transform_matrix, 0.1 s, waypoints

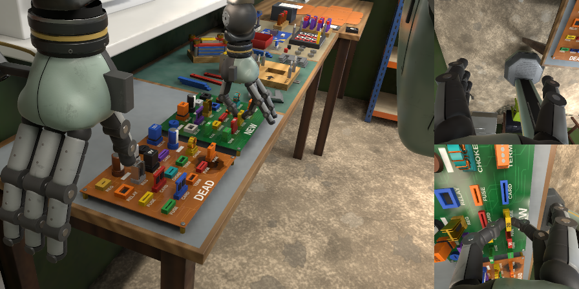R 420 -353 29, -12 2 -99, -99 2 12, 5, tips 0 -10 143, 23 82 144, 0 13 146, -23 88 141. L 399 269 216, 0 0 -100, 0 -100 0, 126, tips 0 76 145, 23 -74 147, 0 -74 147, -23 -74 147. Base. Camera 179 535 471, 27 -82 -51, -93 -36 8
right matrix: -0.023 -0.993 -0.118 0.420 -1.000 0.021 0.019 -0.353 -0.017 0.119 -0.993 0.029; gripper: 0.005; thumb: 0.000 -0.010 0.143; index: 0.023 0.082 0.144; middle: 0.000 0.013 0.146; ring: -0.023 0.088 0.141
left matrix: 1.000 0.001 -0.003 0.399 0.001 -1.000 0.000 0.269 -0.003 0.000 -1.000 0.216; gripper: 0.126; thumb: 0.000 0.076 0.145; index: 0.023 -0.074 0.147; middle: 0.000 -0.074 0.147; ring: -0.023 -0.074 0.147
base: 0.000 0.000 0.000

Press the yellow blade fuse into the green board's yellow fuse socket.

right matrix: -0.023 -0.991 -0.129 0.423 -1.000 0.021 0.018 -0.347 -0.016 0.129 -0.991 0.049; gripper: 0.009; thumb: 0.000 -0.013 0.143; index: 0.023 0.081 0.144; middle: 0.000 0.015 0.146; ring: -0.023 0.088 0.142
left matrix: 1.000 0.001 -0.002 0.399 0.001 -1.000 0.000 0.269 -0.002 0.000 -1.000 0.216
